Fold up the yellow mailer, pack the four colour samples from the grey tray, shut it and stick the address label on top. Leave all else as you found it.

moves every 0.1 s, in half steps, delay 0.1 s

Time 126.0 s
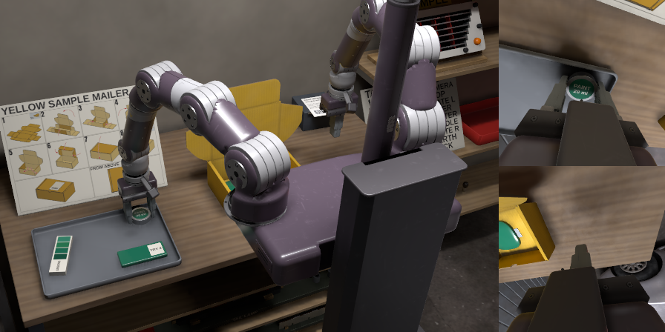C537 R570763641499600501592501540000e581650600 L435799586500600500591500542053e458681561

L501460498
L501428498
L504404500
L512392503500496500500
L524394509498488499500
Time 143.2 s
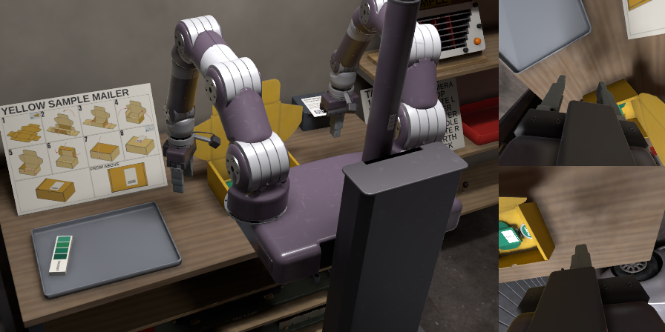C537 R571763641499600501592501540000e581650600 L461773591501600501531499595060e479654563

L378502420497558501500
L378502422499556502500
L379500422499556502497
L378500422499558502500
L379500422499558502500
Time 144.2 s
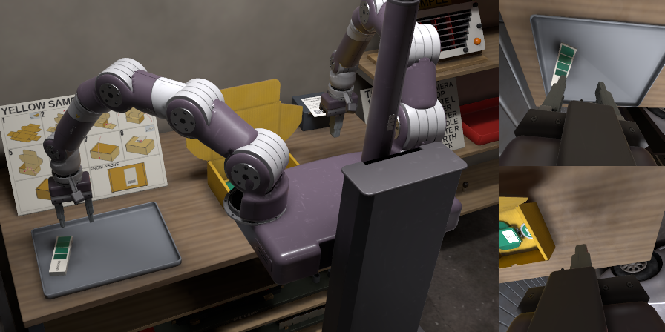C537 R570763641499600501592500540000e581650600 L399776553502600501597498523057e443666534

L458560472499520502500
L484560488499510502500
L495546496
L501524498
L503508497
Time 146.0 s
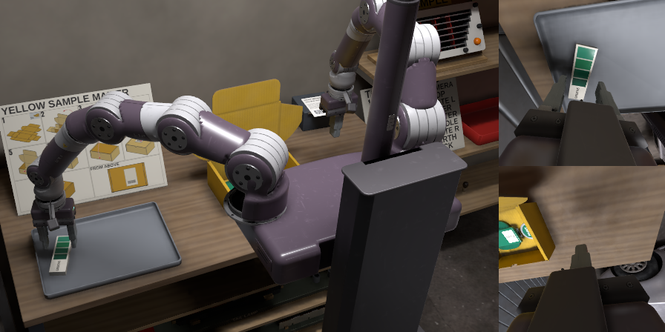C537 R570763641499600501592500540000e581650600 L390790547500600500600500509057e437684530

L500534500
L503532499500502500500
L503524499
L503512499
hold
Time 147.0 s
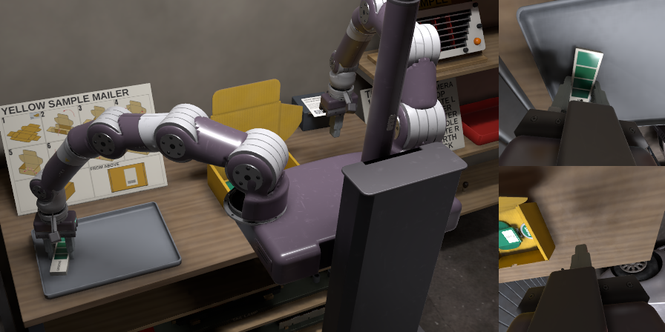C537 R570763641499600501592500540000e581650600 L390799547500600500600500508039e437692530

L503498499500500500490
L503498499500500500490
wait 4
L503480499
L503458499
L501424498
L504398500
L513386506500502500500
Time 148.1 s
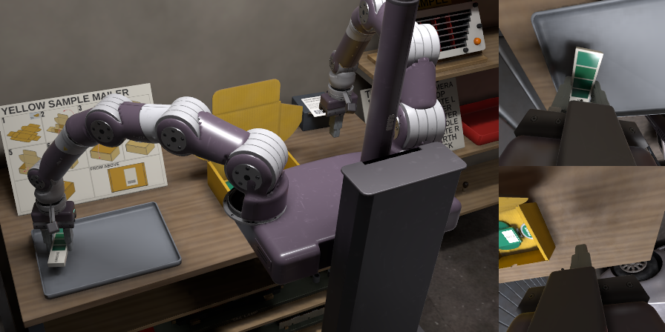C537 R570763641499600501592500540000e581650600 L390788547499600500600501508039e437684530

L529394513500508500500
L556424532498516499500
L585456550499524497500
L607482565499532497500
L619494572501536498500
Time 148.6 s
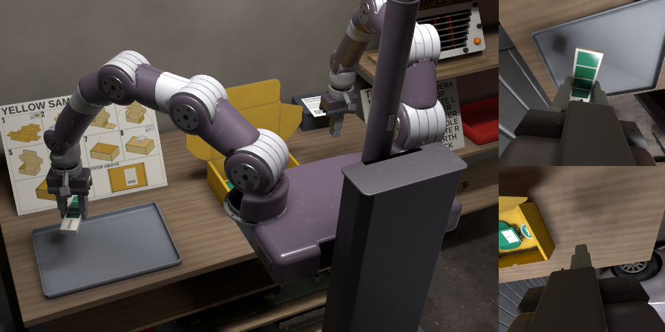C537 R570763641499600501592500540000e581650600 L403769555499600500600501494039e445661534

L625500573501536498500
L625500573501536498500
L625500573501538498500
L623500572501538498500
L624500575501538498500
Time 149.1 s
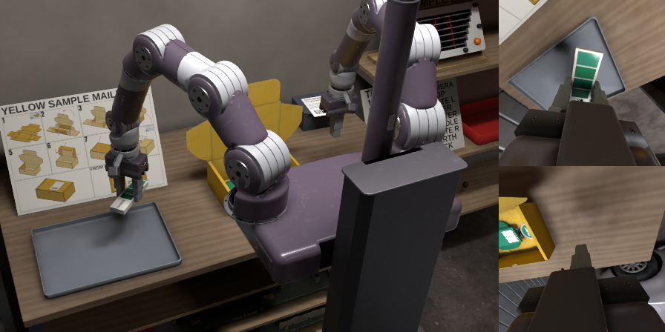C537 R570763641499600501592500540000e581650600 L435770575499600500593501462039e461653548

L624502575501536498500
L622502574501536498500
L622502574501538498500
L624502575501538498500
L624502575501536498500
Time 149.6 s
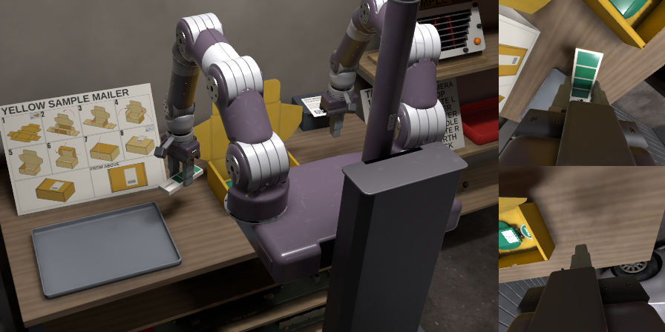C537 R570763641499600501592500540000e581650600 L467770594499600500575501434039e480652562

L622500574501536498500
L622502574501538498500
L617502571501536498500
L607502565501532498500
L579500548503524497500
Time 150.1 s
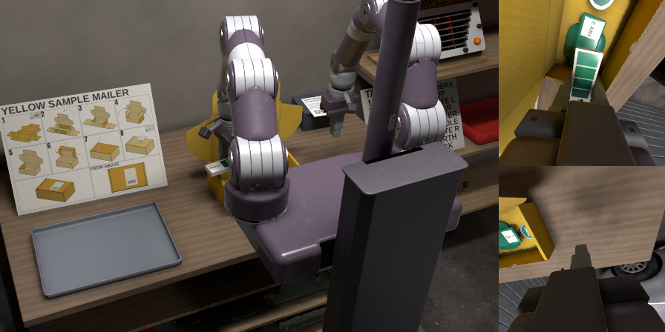C537 R571763642499600501592501540000e581650600 L498771613498600499550500414039e501656572

L550500530503516497500
L525498514
L507498503
L500498500500500500500
hold
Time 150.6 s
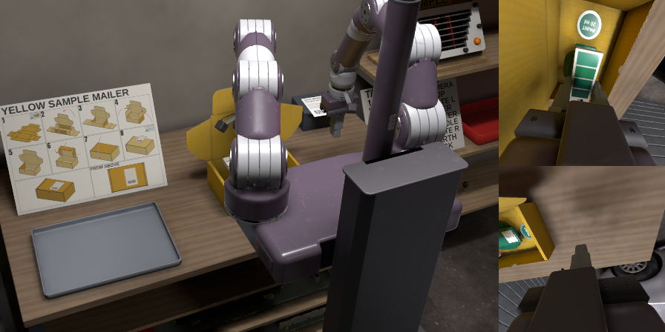C537 R571763642499600501592501540000e581650600 L507771619500600500542501409039e508659575

hold
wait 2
L498500495
L496500494
hold
hold
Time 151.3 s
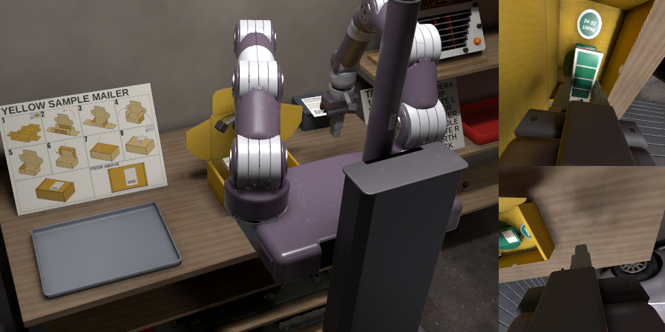C537 R571763642499600501592501540000e581650600 L507772619499600500542500409039e508660575

hold
L498510499
L498524499
L499546497
L499562497501500498500
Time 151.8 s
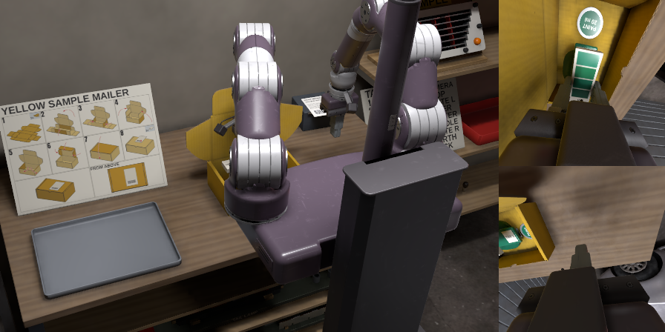C537 R571763641499600501592501540000e581650600 L507775619499600500542500409039e508662576

L499564497
L499558497
L501546498
L502534496
L499522497
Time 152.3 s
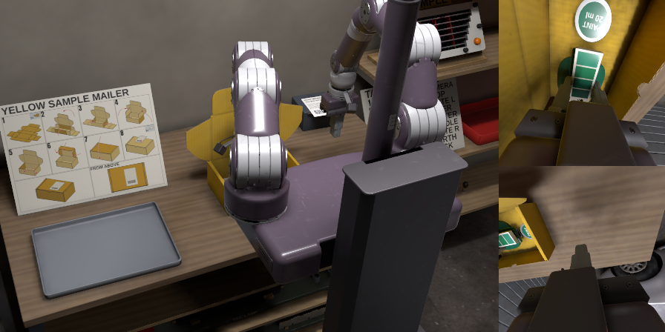C537 R571763642499600501592501540000e581650600 L507791619500600500542500409039e508675579

L499512497
hold
hold
hold
L499500497
L499496497500500500513
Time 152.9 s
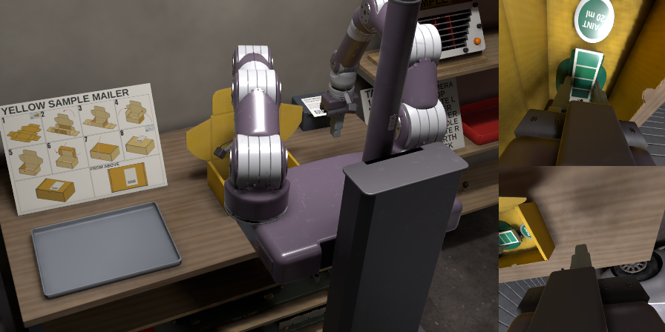C537 R571763641499600501592501540000e581650600 L507793619500600500542500409039e508677580

L499482497
L501460498
L501426498
L499398497500494500494
L499392497500478500500
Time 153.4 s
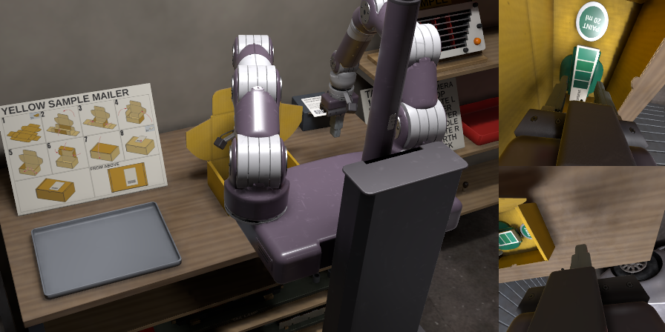C537 R571763642499600500592501540000e581650600 L507782619500600501542501409052e508670578

L500400496501460498491
L499410497503444499500
L499414497503432497492
L499416497503428497500
L499416497503428497491
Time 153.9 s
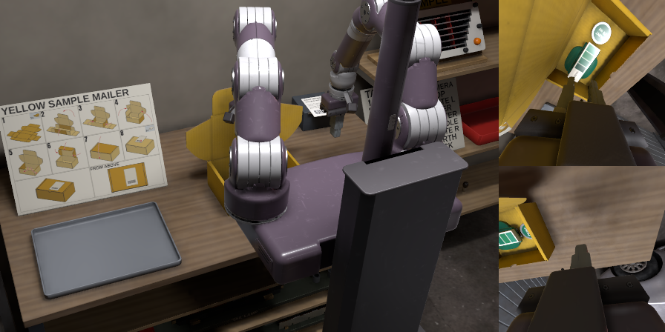C537 R571763642499600500592501540000e581650600 L507757619501600504577502437028e508650570

L499416497503428499500
L498416495503428499492
L497416497503428497500
L497416497505428498495
L493420501504432500500
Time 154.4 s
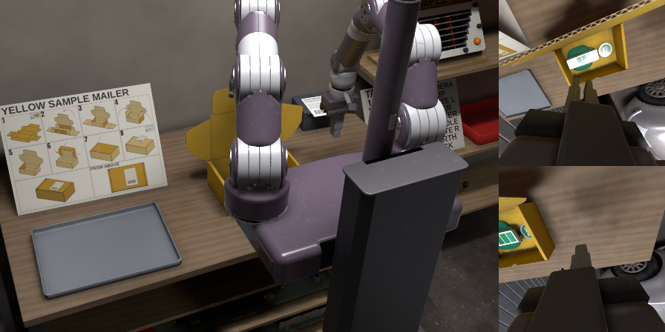C537 R571763642499600500592501540000e581650600 L506736619499600508600501496003e509637560

L487424509504438500495
L473434525507450499500
L460446539508464502500
L444466556510480502500
L438484564511494505500
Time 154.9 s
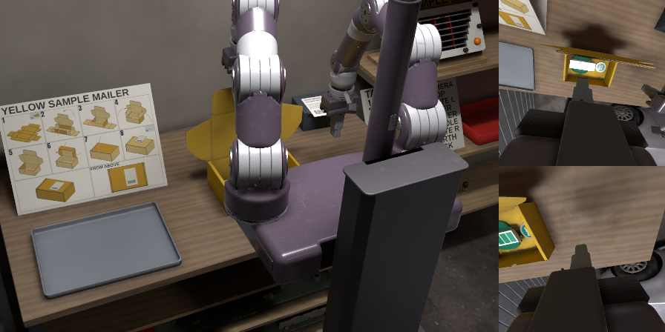C537 R571763641499600501592501540000e581650600 L498718627494599514591500542000e506632556

L452504553509500504500
L475516530
L492514512
L499504502
hold
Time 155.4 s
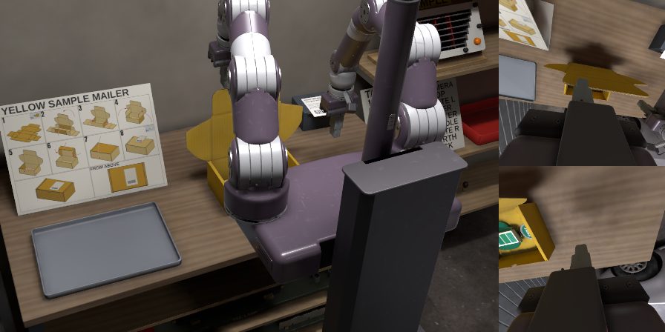C537 R571763642499600501592501540000e581650600 L491721635492598517591500542000e503636561

hold
hold
L501506498
L502510496
L503510495
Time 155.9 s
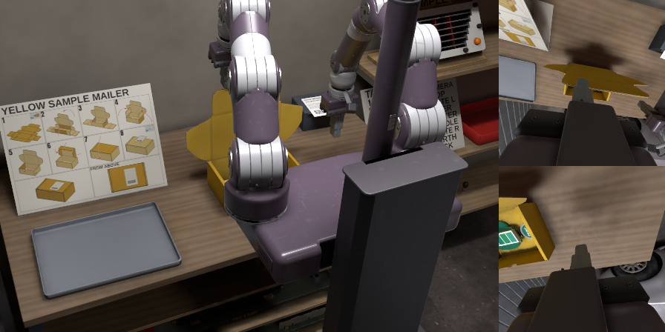C537 R571763642499600501592501540000e581650600 L492721635492598517591500542000e504637562

L502508490
L507508481
L510510474
L513516466496500498500
L517524459495500497500
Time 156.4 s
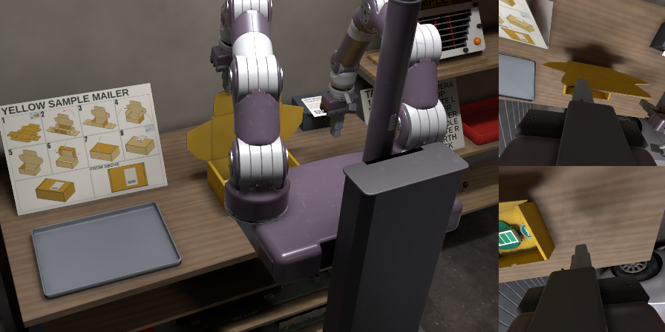C537 R571763641499600501592501540000e581650600 L493722632492598518591500541000e504635560

L521540450491500496500
L523560445487500494500
L522578448485500493500
L517578459485500493500
L512576470485500493500
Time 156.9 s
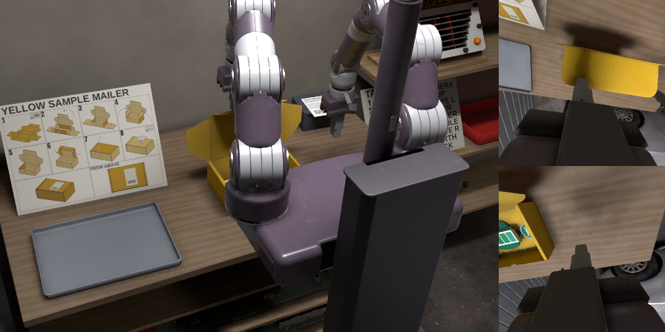C537 R571763641499600501592501540000e581651600 L499733620496599510591500541000e506635558

L507574479487500494500
L502560490491498496500
L498544499493498497500
L497524501496500498500
hold
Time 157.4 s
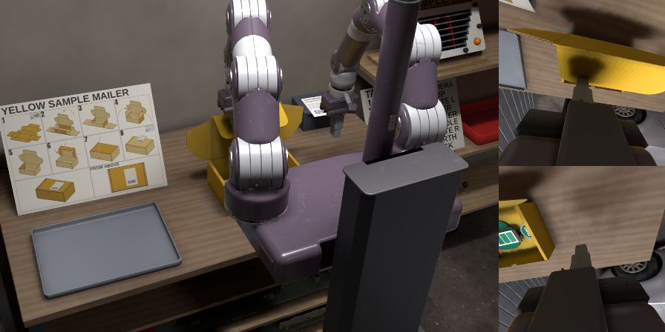C537 R571763641499600501592501540000e581650600 L500749618501600500591500542000e504644566

L499502497
hold
R498496499 L500498496
R490492508498500504500 L503490488
R479486521497500505500 L507480481
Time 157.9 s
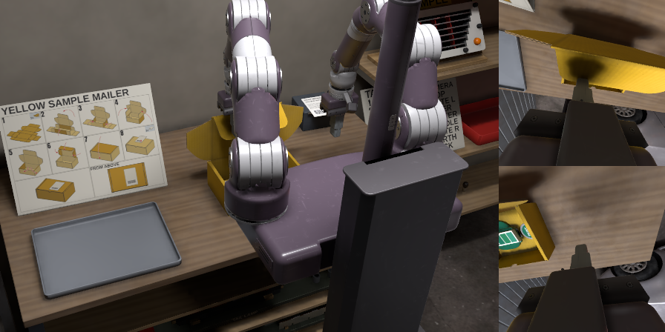C537 R570763642499600500592501540000e581650600 L500749617500600500591500542000e504645566

R462474540493498510500 L510468474
R444466556491498516500 L513460466
R435464565492498516500 L516466455
R438468564493498515500 L512482446
R451480550496500509500 L488498444
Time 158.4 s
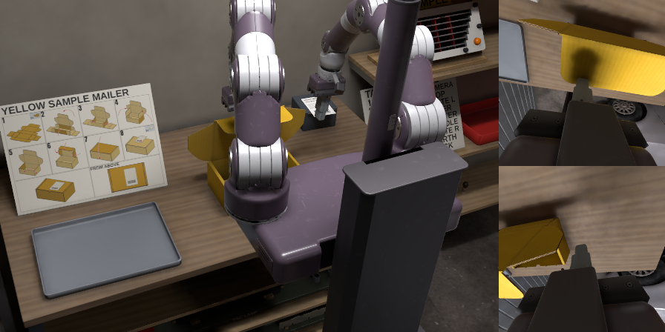C537 R558756655488599494590513541000e579654605 L503741609500600501591500542000e506637559

R466492531 L456508451
R483498514501500503500 L425518461
L410522472
R498498499 L425520485500500500500
L446514497502500496500
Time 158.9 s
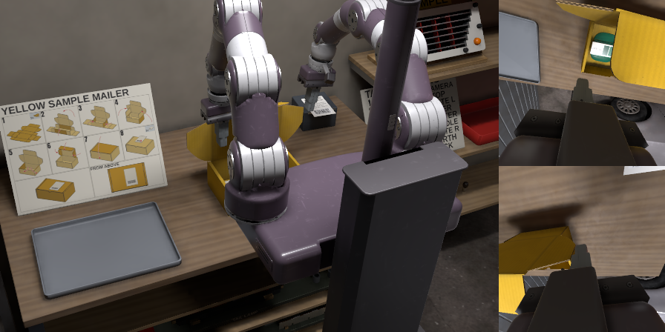C537 R552754661485599492590517541000e577660610 L488745599501600500591499542000e499635555

L442516506504500491500
L424522516506500487500
L413526531506500487500
L414528548508500488500
L430522562507500490500
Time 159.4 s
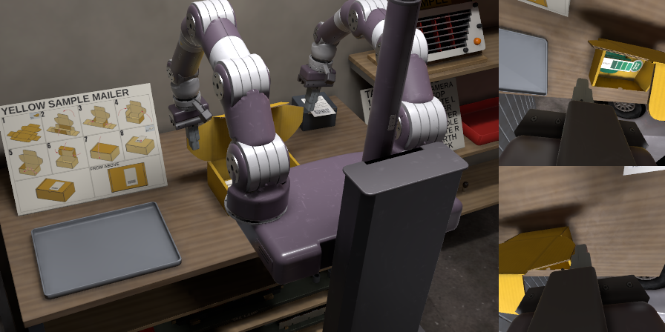C537 R552754661485599492590517541000e577660610 L470751605511599504590488541000e486642558

L447516568505500494500
L470508556
L491502540
L502498521
L501496507
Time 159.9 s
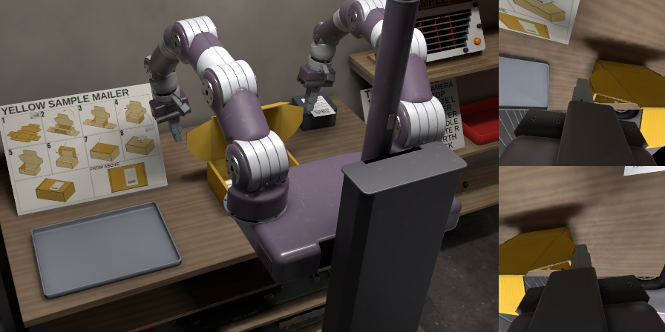C537 R552754661485599492590517541000e577659609 L460754619515599506590484541000e477655565

hold
hold
hold
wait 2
L503498497
hold
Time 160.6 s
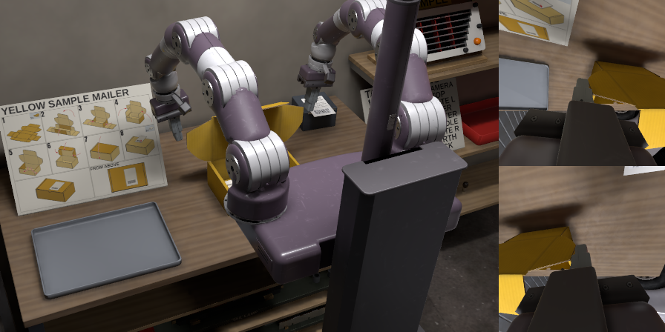C537 R552754661485599492590517541000e577660610 L460754619515599506590484541000e477656566

L503498499
hold
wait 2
R495498491 L508498497
R488498488 L516498499
R486498487 L518498499
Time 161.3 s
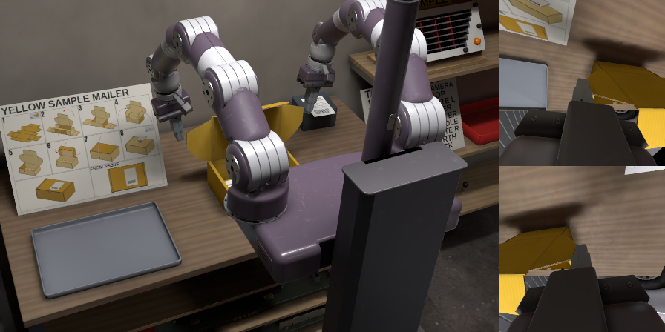C537 R551754661485599492590517541000e577659609 L461754619515599506590484541000e478656566

R490498489 L513498501
R493498490 L510498498
R497498488 L511498494
R504498478 L516498483
R506498468 L521498474
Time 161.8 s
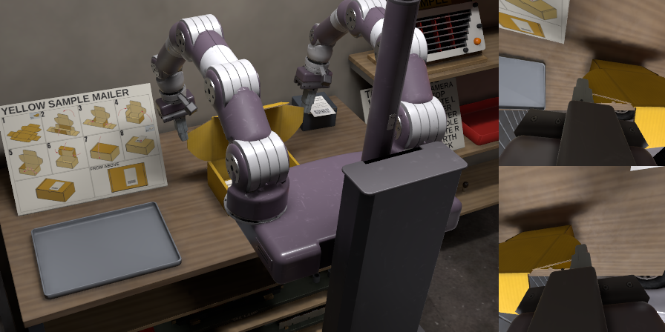C537 R550754658486599493590516541000e575657607 L464754618514599506590484541000e480654565

R507498457 L528500467
R502500453 L535500468
R496500447 L543500469
R488500446 L549500474
R479500446 L555500481
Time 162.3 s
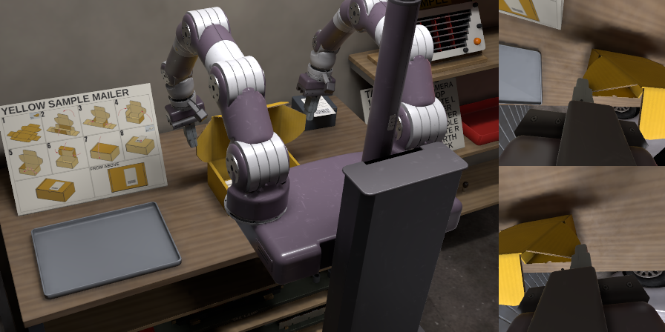C537 R550754648485599493590516541000e576652603 L471754611514599507590484541000e483649563

R472500450 L556500488
R467500456 L554500496
R468500465 L547500502
R484498482 L524498500
R503498499 L497498497
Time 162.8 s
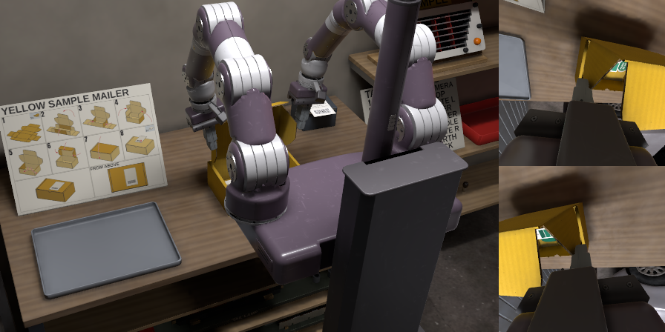C537 R543755637485599493590516541000e572648597 L484754610515599507590484541000e490645562

R522498519 L469498495
R535498534 L452498495
R537498544 L443500500
R533498548 L442498506
R526498549 L446498512
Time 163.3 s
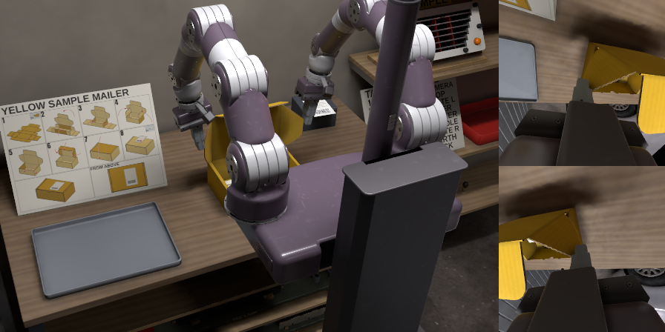C537 R550754645485599492590517541000e575650600 L474754610515599506590483541000e485647562

R518498548 L452498518
R498498543 L467498529
R479498536 L485498537
R466498515 L510498535
R462498496 L528498526
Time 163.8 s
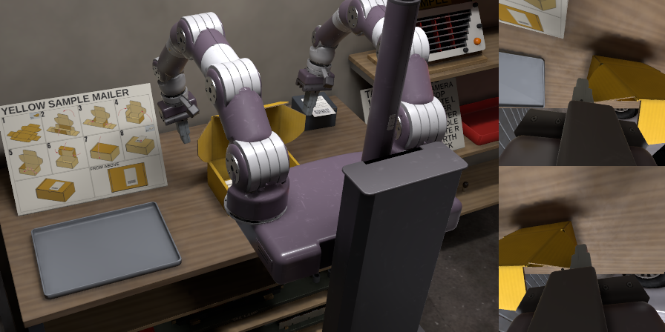C537 R550754656485599492590517541000e576656607 L465754617515599506590484541000e480653565

R469496486 L531498514
R482496487 L522498506
hold
L503498499
hold
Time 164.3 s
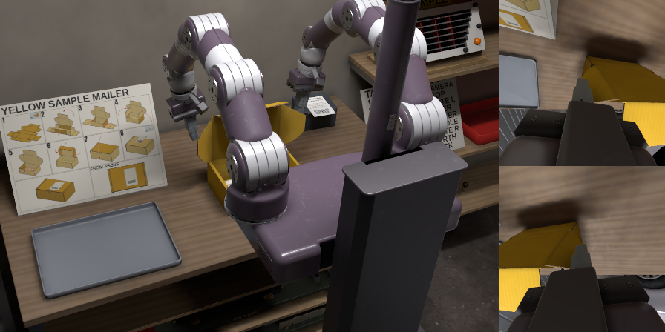C537 R544754654485599492590517541000e572657606 L470754620515599506590484541000e483654567

hold
R499498497
hold
hold
hold
R500498487500502500500 L511498494
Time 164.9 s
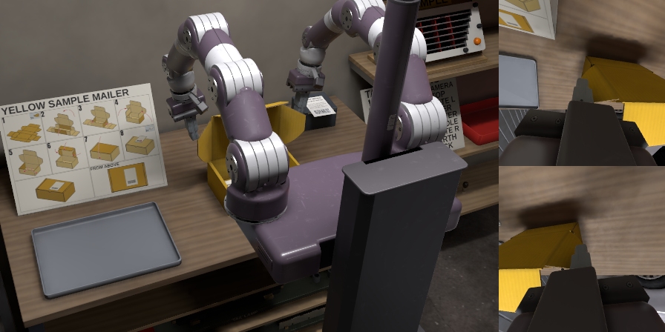C537 R544754655485599492590517541000e572657606 L470754621515599507590484541000e483654567

R495498473 L524498491
R489498462 L536498488500502500500
R484498458 L541496488
R478498461500500500500 L544498491
R474498466 L542498500
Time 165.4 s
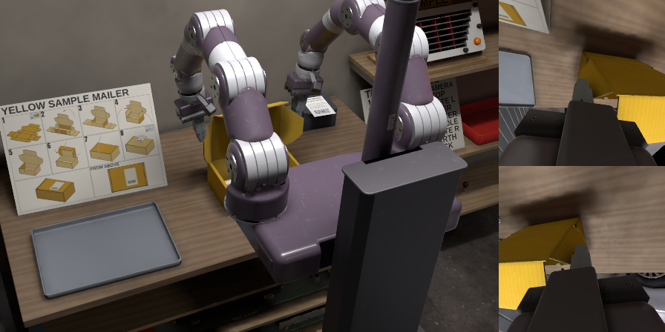C537 R541754648485599493590517540000e571654602 L477754619515599506590484540000e487651566

R475498473 L534498502
R480498482 L525498503
R488498488 L515498500
hold
hold
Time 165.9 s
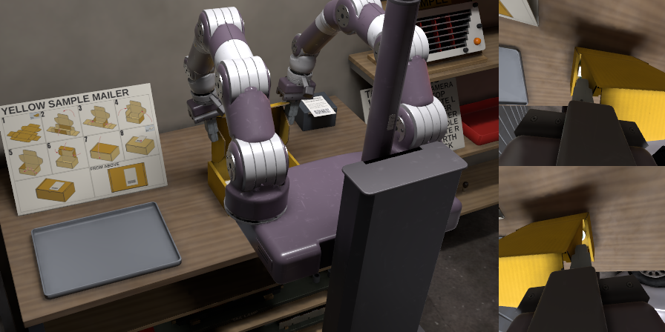C537 R536754643485599493590516540000e568652600 L484754619515599506590484540000e491650567

hold
R504510491 L506512492
R507524485 L509524486
R509538480 L511538481
R507542479 L511542481
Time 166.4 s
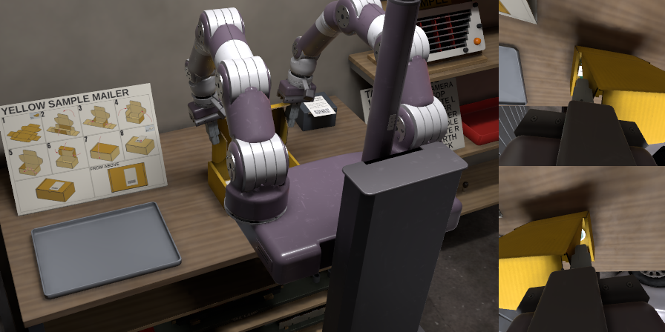C537 R537757641485599493590517540000e568653600 L485757618515599506590484540000e491651567

R509542476 L512542475
R511536472 L513534471
R514528465 L515528467
R518528462 L518528462
R518532460 L518532462
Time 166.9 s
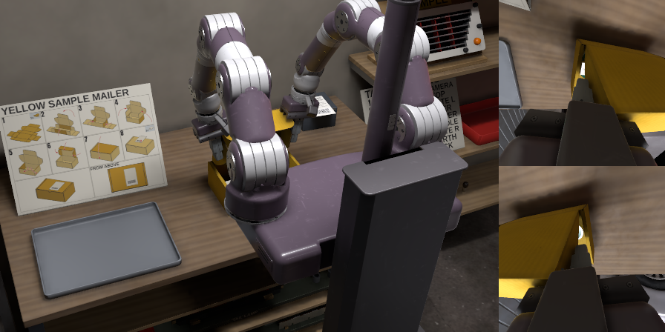C537 R539765635484599493590517540000e568655599 L488766612515599507590483540000e491653567

R518534462 L516534461
R518536466 L514536465
R518538471 L511538467
R515534476 L509536471
R512526479 L506528477
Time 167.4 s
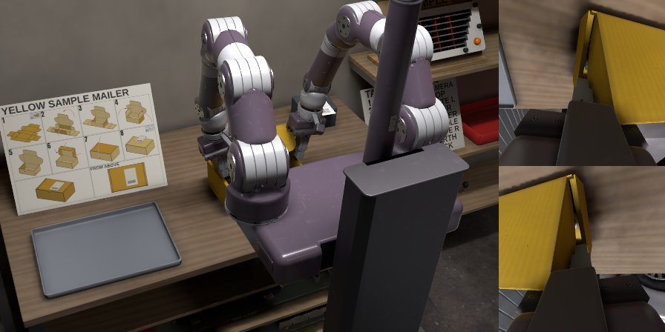C537 R544773626484599494590517540000e568658598 L492773603515599507590483540000e492656567

R509514486 L503516484
hold
R502500496
hold
hold
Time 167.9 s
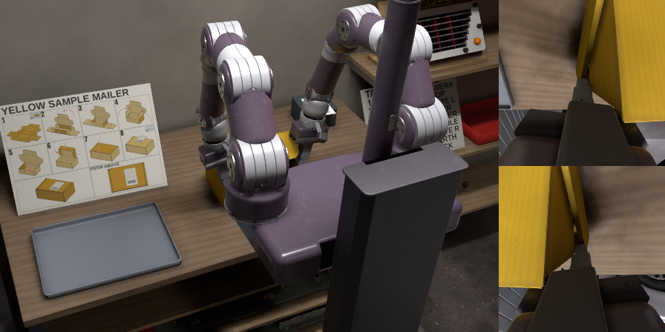C537 R545777624485599493590517540000e569659598 L493777600515599507590483540000e492658567

L488494492
L475486488500502500500
L469460490498514504500
L476432495498530510500
L484410506498544514500
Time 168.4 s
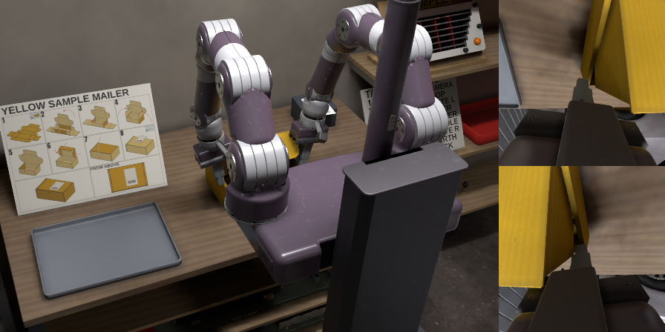C537 R545777624485599493590517540000e569659598 L488774598514599506592484536000e490655565

L492398512496554518500
L502404519497560516500
L514420522496562514510
L532448526498564510507
L550472530498566504513
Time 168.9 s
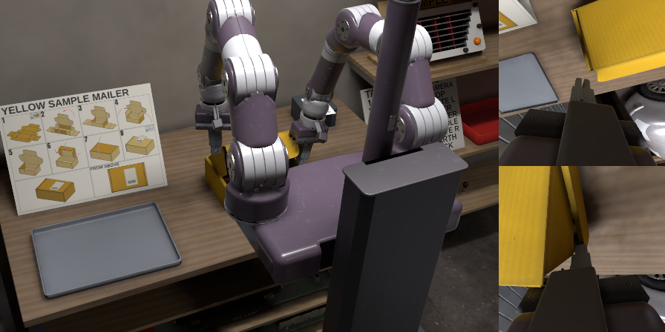C537 R545777623485599493590517540000e569659598 L487750602502600501599498490010e497639558

L560488532499568502500
L564494534500568500521
L565496532501566498500
L562496533501566498522
L561500530501562498500
